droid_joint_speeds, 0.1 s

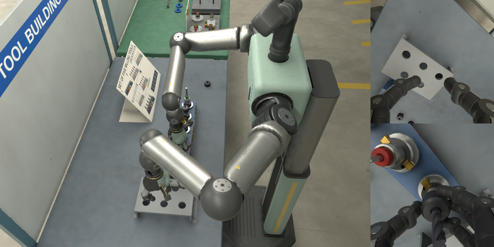R joints 84 9 -108 99 -71 -9 37, 427 15 143, 0 1 -100, -80 60 1, 31, tips 0 -20 144, 23 15 145, 0 28 147, -23 10 143. L joints 121 63 -122 118 -80 9 -7, 453 351 315, 1 0 -100, 85 52 1, 32, tips 0 26 145, 23 -103 129, 0 -24 146, -23 -102 129. Torso joints 895. Base. Camera 259 892 1346, 9 -65 -75, -99 -9 -5

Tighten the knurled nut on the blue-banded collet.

[-0.11, 0.04, 0.08, -0.02, -0.02, -0.08, 1.89, 0.87, 0.000, 0.000, 0.000, 0.000, 0.000, 0.000, 0.000, 0.000, 0.000, 0.000, 0.000, 0.000, -0.03, 0.00, -0.01, 0.00, 0.03, -0.03, 0.00, 0.74, 0.000, 0.000, 0.000, 0.000, 0.000, 0.000, 0.000, 0.000, 0.000, 0.000, 0.000, 0.000, 0.016, 0.000, 0.000, 0.00]
